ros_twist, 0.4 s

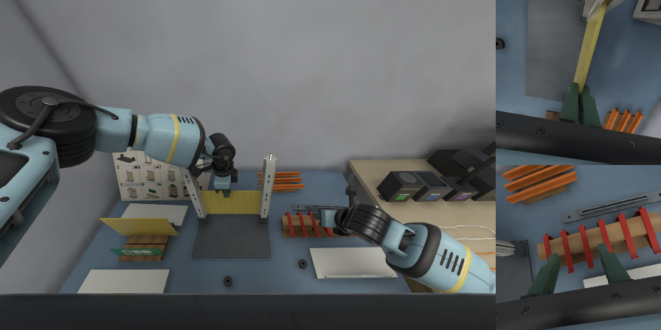R 419 -272 177, 56 2 -83, -2 -100 -4, 56. L 493 78 211, 0 0 -100, 100 -1 0, 4. Base. Head 0 43. Camera 120 0 709, 73 0 -69, 0 -100 0

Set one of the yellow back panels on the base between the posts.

right_twist: {linear: {x: 0.000, y: 0.000, z: 0.000}, angular: {x: 0.00, y: 0.00, z: 0.00}}
right_gripper: {position: 0.056}
left_twist: {linear: {x: 0.000, y: 0.000, z: -0.017}, angular: {x: 0.00, y: 0.00, z: 0.00}}
left_gripper: {position: 0.000}
cmd_vel: {linear: {x: 0.000, y: 0.000}, angular: {z: 0.000}}
head: {pan: 0.00, tilt: 0.00}
